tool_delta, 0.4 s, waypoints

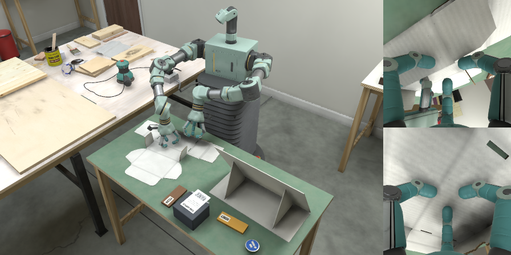R -183 1235 1428, 5 100 -4, 54 1 84, 37, tips 0 -25 132, 22 15 130, -23 14 132. L -47 1183 1423, -21 88 -43, 87 -4 -49, 38, tips 0 27 132, 25 -14 133, -23 -13 132. Base. Camera 1236, -3 62 79, 100 4 0

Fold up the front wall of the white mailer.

R501502522499499499501t500498503i504497509m501499501 L492498530499498499499t500500500i497501500m502501500 B500500500
